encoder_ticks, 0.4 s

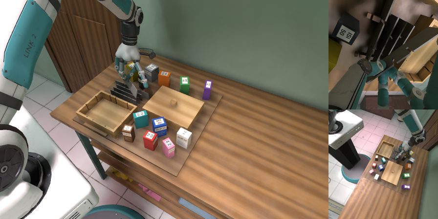R joints -28 55 77 7 64 -138, 554 301 108, -28 -2 -96, -91 31 26, 1, tips 0 -6 146, 112 -36 129, 6 8 145, -6 8 145, -112 -36 129. Torso joints 752. Base. Camera 149 -304 685, 48 46 -75, 68 -73 -1
1725,2674,2919,2131,2773,477,1,0,-6,146,112,-36,129,6,8,145,-6,8,145,-112,-36,129,752,0,0,2048

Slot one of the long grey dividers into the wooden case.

1749,2577,3101,2232,2613,785,0,0,7,137,112,-36,130,-1,-1,138,0,-1,138,-112,-36,130,752,0,0,2048
